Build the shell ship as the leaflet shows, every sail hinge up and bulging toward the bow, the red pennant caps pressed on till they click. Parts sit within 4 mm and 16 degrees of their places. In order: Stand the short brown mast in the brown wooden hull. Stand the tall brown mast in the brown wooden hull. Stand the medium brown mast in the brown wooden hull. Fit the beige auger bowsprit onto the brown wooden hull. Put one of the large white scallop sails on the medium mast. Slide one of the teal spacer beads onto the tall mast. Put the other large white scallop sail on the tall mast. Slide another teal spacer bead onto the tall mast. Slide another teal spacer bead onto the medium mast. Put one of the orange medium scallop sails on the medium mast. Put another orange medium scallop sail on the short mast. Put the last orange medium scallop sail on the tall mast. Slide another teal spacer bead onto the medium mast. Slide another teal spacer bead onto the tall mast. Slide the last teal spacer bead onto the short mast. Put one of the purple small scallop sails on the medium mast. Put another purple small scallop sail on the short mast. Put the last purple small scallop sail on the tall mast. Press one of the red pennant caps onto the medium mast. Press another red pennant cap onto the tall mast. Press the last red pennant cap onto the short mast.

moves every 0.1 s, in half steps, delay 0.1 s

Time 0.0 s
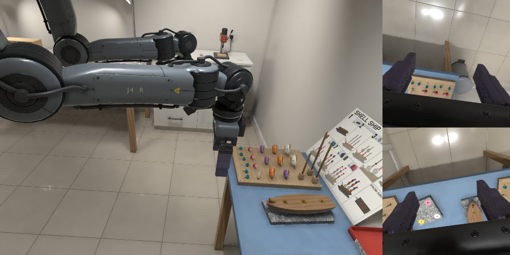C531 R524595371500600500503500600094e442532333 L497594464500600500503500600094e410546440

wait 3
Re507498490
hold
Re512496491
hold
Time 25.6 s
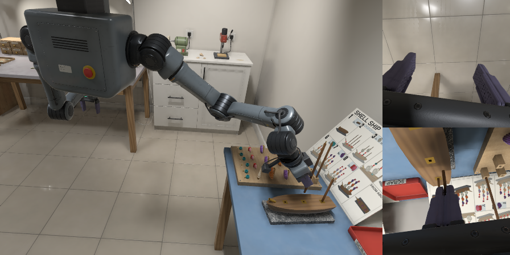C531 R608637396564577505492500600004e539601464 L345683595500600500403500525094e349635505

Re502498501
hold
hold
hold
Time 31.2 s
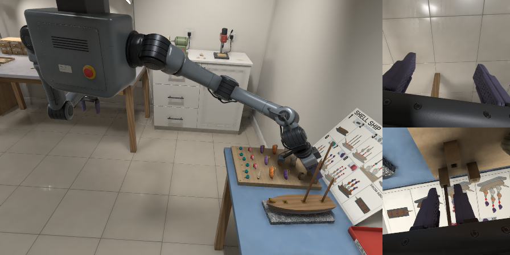C531 R636652427564577498504500600026e543589489 L345683595500600500403500525094e349635505

hold
hold
hold
hold
hold
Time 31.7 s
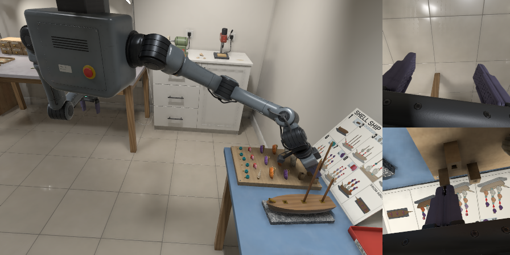C531 R636652427564577498504500600004e543589489 L345683595500600500403500525094e349635505

R500488500e503492502
R500476500e505490504
R501460498e503492502
R500450497e502494504
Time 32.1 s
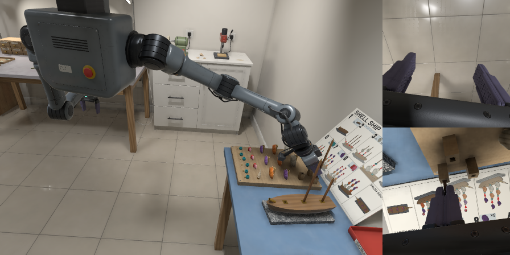C531 R636648427564577498504500600004e543588490 L345683595500600500403500525094e349635505

R489456492500512500500e498492516
R475468484500526500500e493494530
R466480479500534500500e492492534
R462488474500536500500
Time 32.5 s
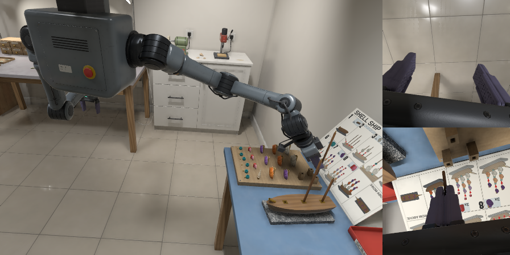C531 R632639424564576489517500599004e543586493 L345683595500600500403500525094e349635505

R462492471500536500500
R460494470499536502500
R459496471499536502500
R460498473500536500500
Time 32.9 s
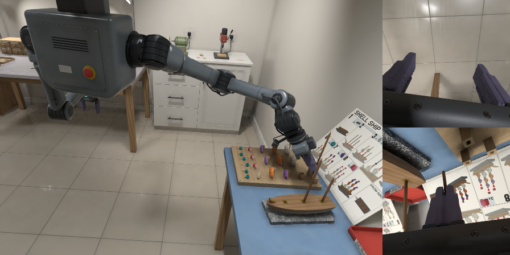C531 R623637418558577472543500590004e540585500 L345683595500600500403500525094e349635505

R459498471500536500500
R459500471500536500500
R460500470500536500500
R460500470499536502500
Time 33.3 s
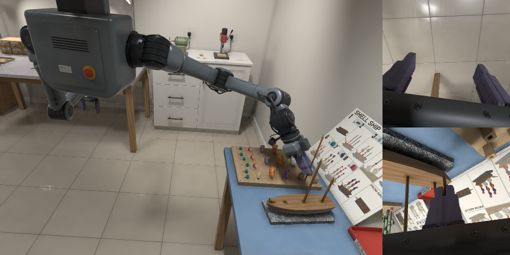C531 R614637412548577458566499575004e539585504 L345683595500600500403500525094e349635505

R459500471499536502500e502490504
R459500471500536500500e505486504
R460502470500536500500
R460502470500536500500
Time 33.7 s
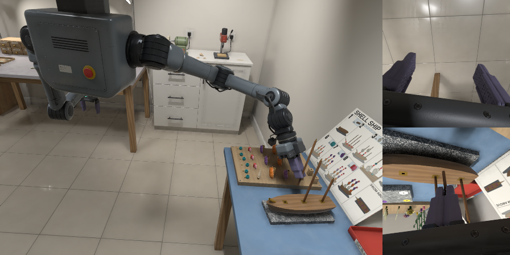C531 R605637405534577446585500553004e539583505 L345683595500600500403500525094e349635505

R460502470500536500500
R461504468500536500500
R464504468499534502500
R465504466499534502500
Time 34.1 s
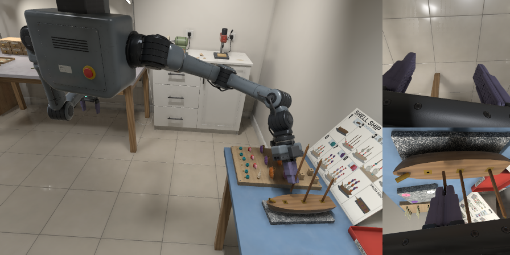C531 R596638398518577438596500528004e541581503 L345683595500600500403500525094e349635505

R474506468500530500500
R483506472500524500500
R492504484500514500500
hold
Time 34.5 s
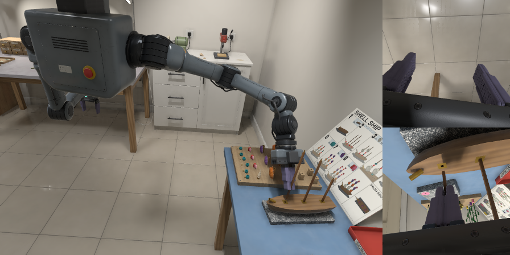C531 R591639392505576436600500507004e545579497 L345683595500600500403500525094e349635505

hold
hold
hold
R500502500
R500506500
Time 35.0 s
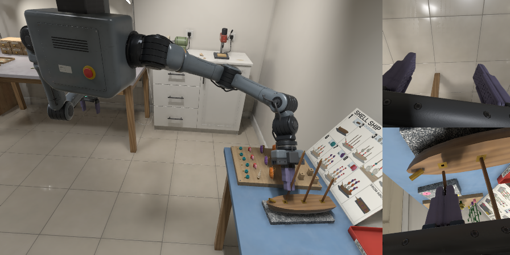C531 R591639391504576436600500507004e545578497 L345683595500600500403500525094e349635505

R500510500
R500512500
R500512500
R500510500
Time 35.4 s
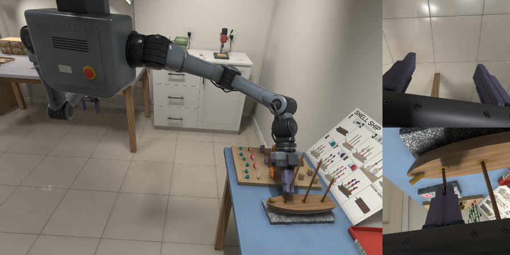C531 R591642392504576436600500507004e545579496 L345683595500600500403500525094e349635505

R500510500
R500512500
R500512500
R500512500
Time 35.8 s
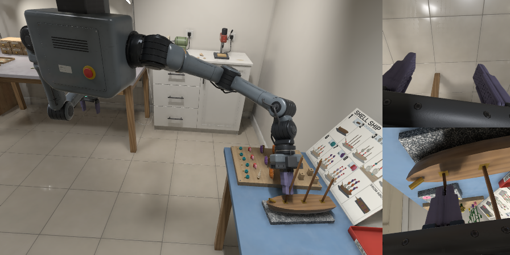C531 R591644391504576435600500507004e545580496 L345683595500600500403500525094e349635505

R500510500
R500510500
R500512500
R500512500
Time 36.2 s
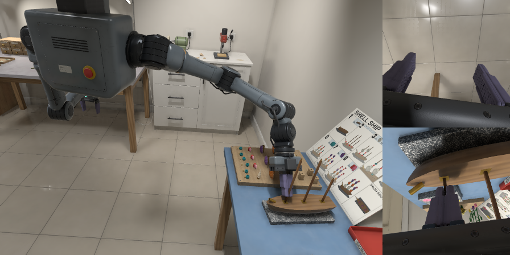C531 R591647391504576436600500507004e544581496 L345683595500600500403500525094e349635505

R500510500
R500510500500500500522
R500508500
R500504500
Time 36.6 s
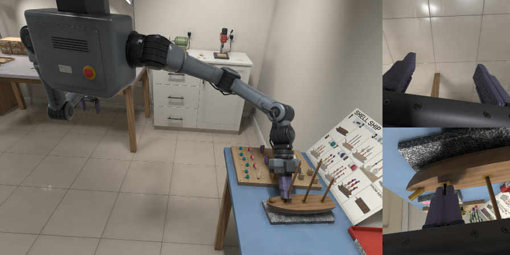C531 R591649391504576436600500507004e544582495 L345683595500600500403500525094e349635505

R500502500
hold
hold
hold
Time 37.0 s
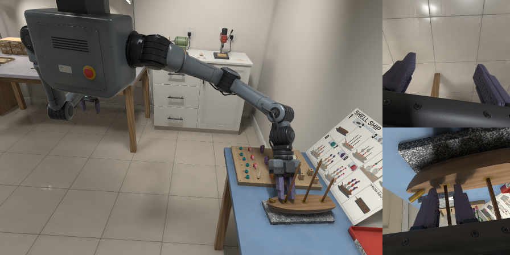C531 R591649391504576436600500507026e544582495 L345683595500600500403500525094e349635505

hold
R498484526
R493468552
R483464570504502501503
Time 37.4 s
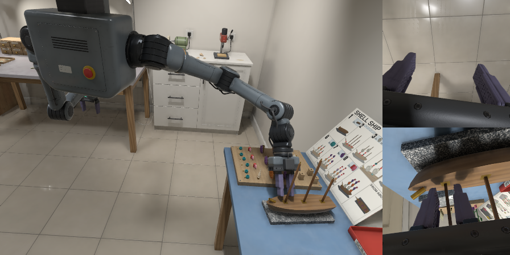C531 R590647395505576435600500507026e543582497 L345683595500600500403500525094e349635505

R471468576509506502500
R459490577512508501500
R454514578514508501500
R463526585517508500500
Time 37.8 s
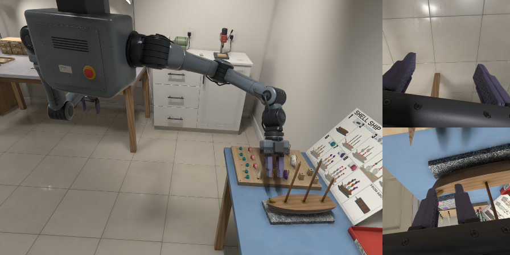C531 R583643412502581441600500503029e538577510 L345683595500600500403500525094e349635505

R477530588520508500500e483468535
R489530572517506500500
R497526550512504501500
R498516526
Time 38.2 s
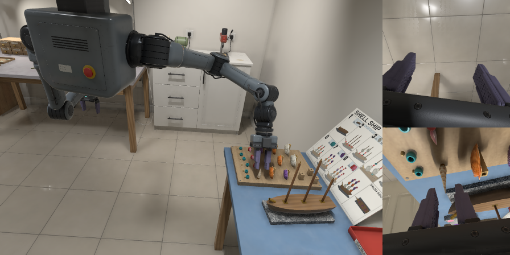C531 R579649429499588452600500498029e534572518 L345683595500600500403500525094e349635505

hold
hold
hold
R502518491
R501538486500502500500
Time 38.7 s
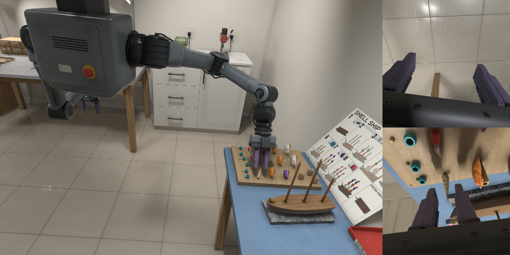C531 R579650431499588453600500498029e534571519 L345683595500600500403500525094e349635505

R500542483
R501538486501500498471
R502526491
R501512496
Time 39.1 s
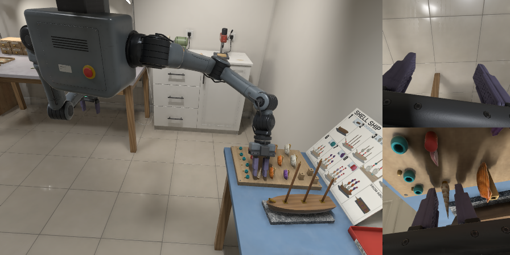C531 R579659428498588453600500497029e535576515 L345683595500600500403500525094e349635505

hold
hold
hold
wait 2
R500480500
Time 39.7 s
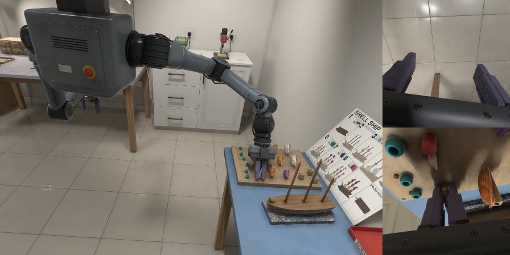C531 R579660427499589454600500497012e535576515 L345683595500600500403500525094e349635505

R500458497498500499500
R500452487500500487500
R501458476499498474500
R499466464500496467500
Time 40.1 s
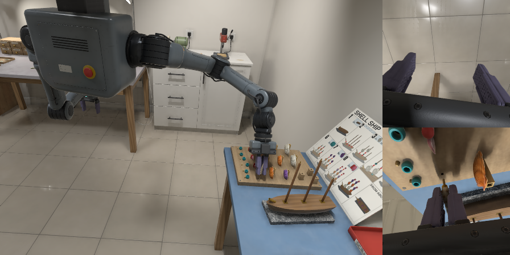C531 R579653426503588453600495497012e535574517 L345683595500600500403500525094e349635505

R497470455499496464500
R493474450499496464500
R491478448499496464500
R490482450499498464500
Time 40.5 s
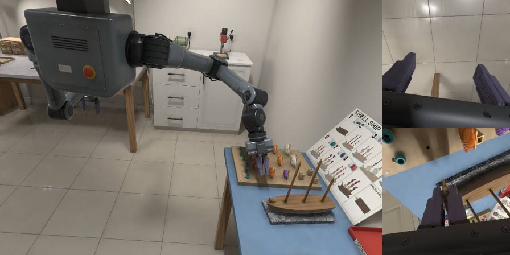C531 R578646417527584453595469500012e533575518 L345683595500600500403500525094e349635505

R489482449499498464500e509514482
R486482449501496463500e512514477
R484484448501496463500e514514471
R481488448501496466500e524504465
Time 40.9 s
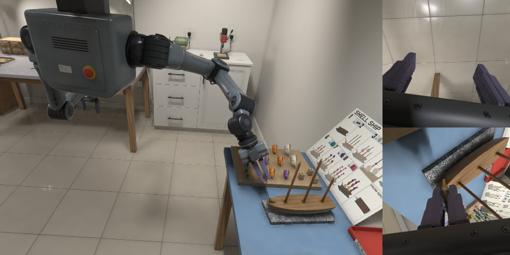C531 R575642405550573454583444502012e535579514 L345683595500600500403500525094e349635505

R482492451501496466500e541480449
R484498458501498468500e567438421
R487506465500498473500e583410380
R490512467501496476500e576410347
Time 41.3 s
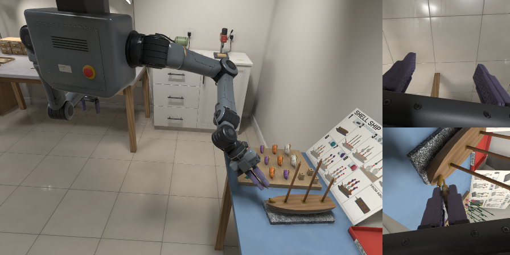C531 R571640395568559456566425503012e544574502 L345683595500600500403500525094e349635505

R493518470501496476500e552420321
R490520473501498478500e528446333
R492514484500498487500
hold
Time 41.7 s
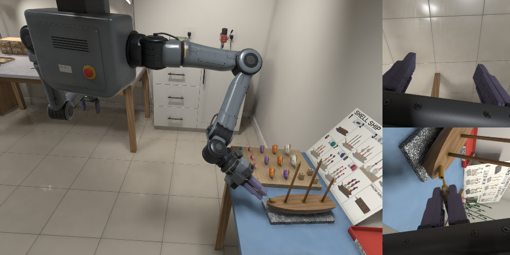C531 R569644388579545458551414503012e556556466 L345683595500600500403500525094e349635505

hold
hold
hold
R500500497
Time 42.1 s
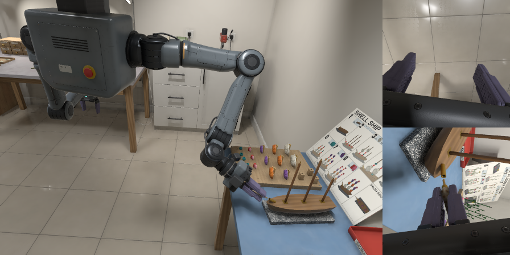C531 R569645388580544459550413504012e555556462 L345683595500600500403500525094e349635505

R501502498
R507504498
R510504497
R510504500e499498504
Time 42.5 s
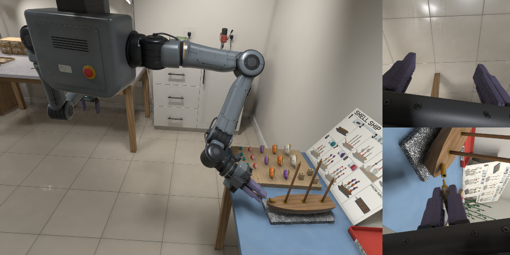C531 R569645387580544459550413504012e555556462 L345683595500600500403500525094e349635505

R510506500e500496500
R510506500e499498502
R500500500
R500498497
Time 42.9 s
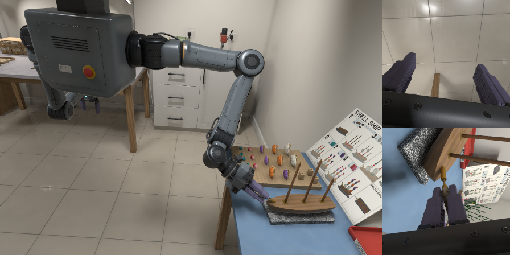C531 R571646388580544459550413504012e555556462 L345683595500600500403500525094e349635505

hold
hold
hold
hold
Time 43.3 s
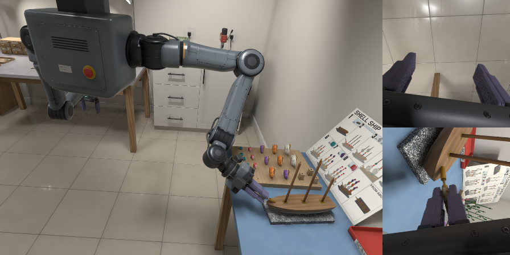C531 R571646388580544459550413504012e555556463 L345683595500600500403500525094e349635505

hold
R504502498500500497500
R506504499499500494500
R508506499501500496500
R511508498
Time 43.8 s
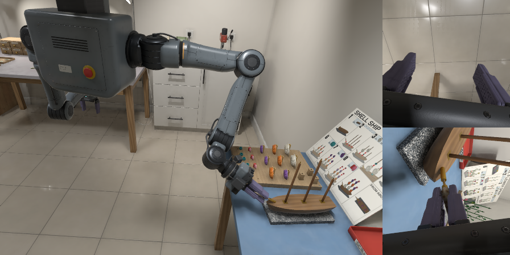C531 R571646388581542459547412504012e555555460 L345683595500600500403500525094e349635505

R501500498500500500516
hold
hold
hold
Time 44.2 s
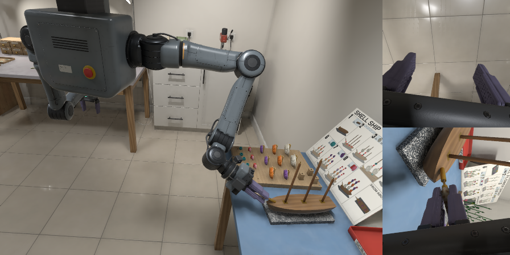C531 R571646388581542460547412504012e555556459 L345683595500600500403500525094e349635505

hold
hold
hold
hold
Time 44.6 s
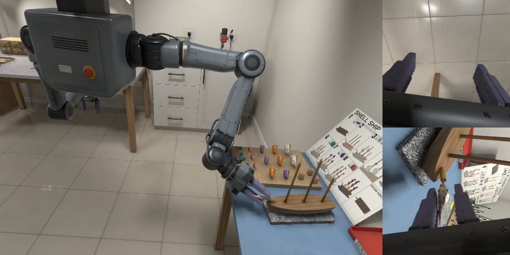C531 R571646387581542459547412504028e555556459 L345683595500600500403500525094e349635505

hold
hold
hold
R500500500500502500497
hold
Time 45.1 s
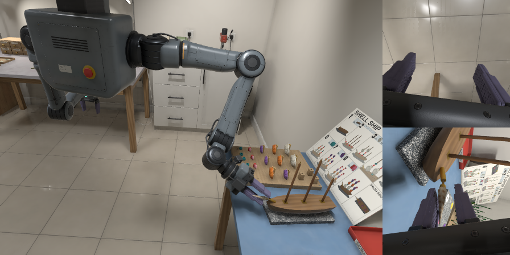C531 R571646387581542459547412504028e555556459 L345683595500600500403500525094e349635505

hold
R498500499500500500497
hold
R500500500500500500497
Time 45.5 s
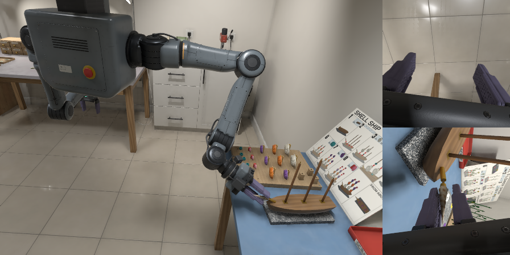C531 R571646387581542459547412503022e555555459 L345683595500600500403500525094e349635505

hold
R500500500500500500497
hold
R500500500500500500497
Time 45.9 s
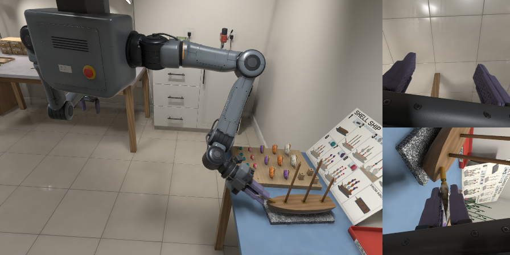C531 R571646387581542459547412503016e555555458 L345683595500600500403500525094e349635505

hold
R500500500500500500497
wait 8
R502500501
R506502502
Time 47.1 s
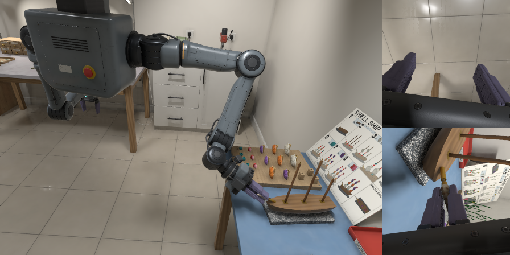C531 R571646387581542459547412503012e555555458 L345683595500600500403500525094e349635505

R509504502
R509504502
Re502492494
hold
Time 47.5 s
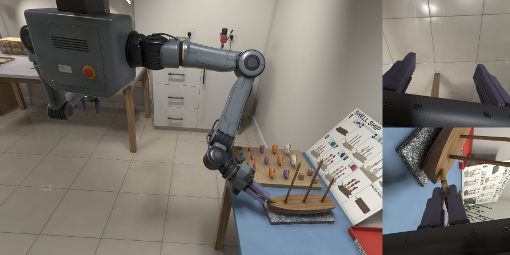C531 R572647388581542458547412503012e555555459 L345683595500600500403500525094e349635505

hold
hold
R504502501500500500516
hold
hold
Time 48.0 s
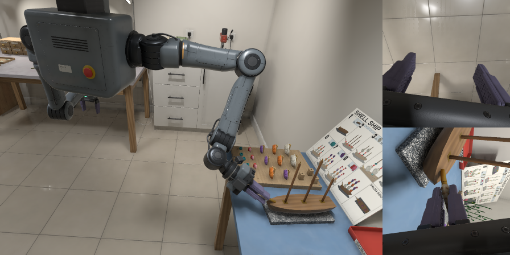C531 R572647388581542458547412503012e555554458 L345683595500600500403500525094e349635505

hold
hold
R501500498
R497498500
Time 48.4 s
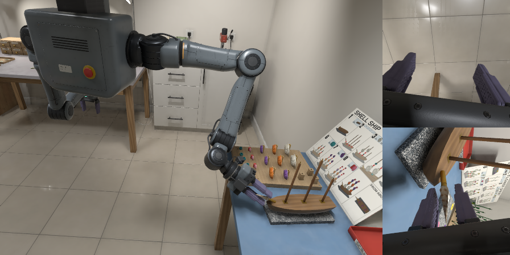C531 R573647388581542459547412503028e555554458 L345683595500600500403500525094e349635505

R482492514500500503500
R467486530498500509500e503474510
R485486556497502518500e501450546
R518486579496504522505e500440593
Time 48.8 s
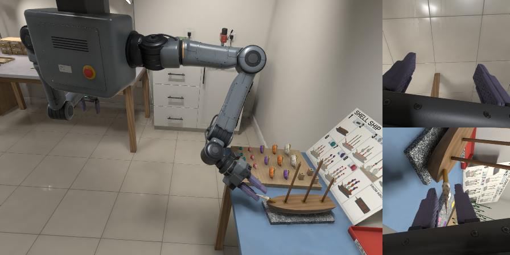C531 R568645392578546458552415504028e555552459 L345683595500600500403500525094e349635505

R542486587495506526500e486438622
R546490585494506528500e477436623
R546492585496504529500e466440607
R549494582496504529500e463444589
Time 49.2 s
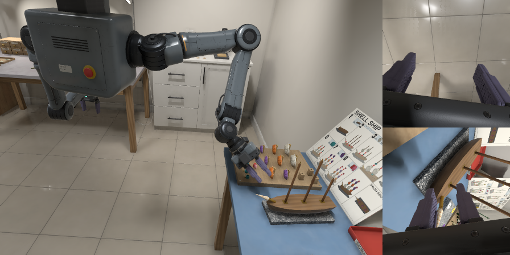C531 R577643411566559453568427504033e553538483 L345683595500600500403500525094e349635505

R551494581497504528500e463446565
R551494581497504528500e467452547
R553496580497506528500e472462537
R553496580497506528500e477472528
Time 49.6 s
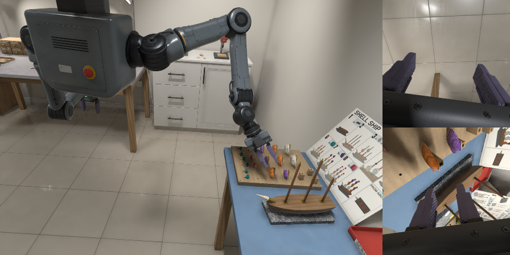C531 R589641429551570450582443504033e545526499 L345683595500600500403500525094e349635505

R553498580496504529500e484482518
R553498580496504529500
R552498577497506528500
R552500577498506529500
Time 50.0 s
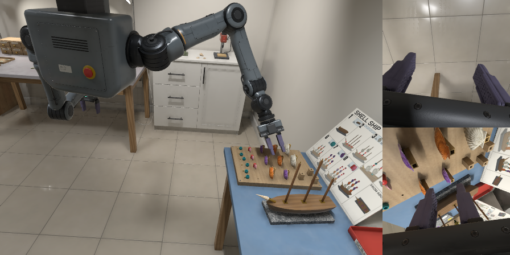C531 R601641447533578446593462502033e542522504 L345683595500600500403500525094e349635505

R555502577498504529500
R556504575498504526500e508554516
R556508575498504526500e511574516
R555514574498504529500e517592500
